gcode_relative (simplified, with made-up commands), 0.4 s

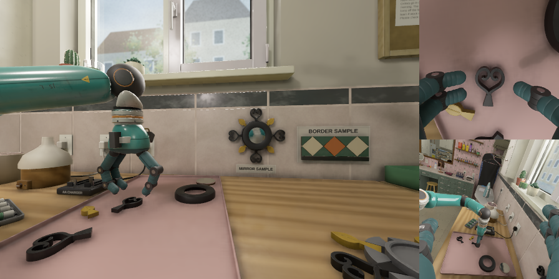R 426 -204 1333, 5 100 -7, 95 -2 32, 126, tips 0 -75 146, 12 74 147, -12 74 147. L 489 216 888, 8 0 -100, -15 -99 -1, 54, tips 0 37 135, 12 -34 134, -12 -34 135. Base. Head 6 0. Camera 187 10 1002, 99 11 0, 11 -99 0

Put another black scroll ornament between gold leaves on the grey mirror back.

T2 G91 G1 X0.4 Y-1.6 Z-19.2 A0.0 B3.4 C-0.2 S47.8
T2 M100 (thumb) 0.0 -2.4 -1.8
T2 M100 (index) 0.0 0.7 -1.6
T2 M100 (middle) 0.0 2.1 -2.2
